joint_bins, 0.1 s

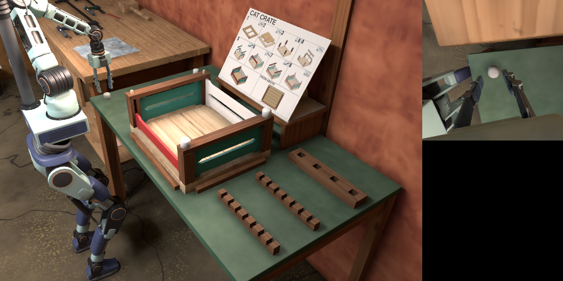R joints 74 -40 100 131 50 54 -105, 294 222 72, 0 -2 -100, 99 16 0, 54. Torso joints 363. Base. Camera -226 -1555 1001, 45 68 -58, 83 -55 0

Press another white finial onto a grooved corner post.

129 128 129 128 129 127 128 99 128 128 128 128
